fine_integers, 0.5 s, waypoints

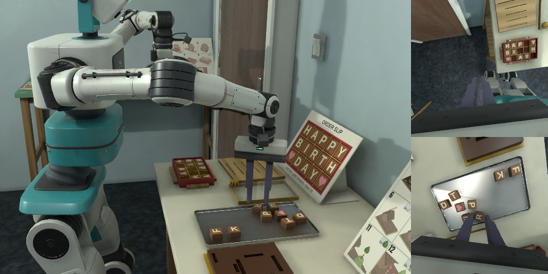R 528 -214 48, 0 0 -100, -96 28 0, 33. L 260 260 218, 0 0 -100, 16 -99 0, 14. Base. Camera 335 -1200 562, 5 94 -33, 100 -5 2
52812,-21371,4754,-18776,25168,10,3328,25974,25974,21793,-31305,-2506,-32,1350,0,0,0

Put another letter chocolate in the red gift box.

52720,-21687,3762,-18795,25148,10,3328,25989,25991,21802,-31307,-2512,-52,1350,10,0,0
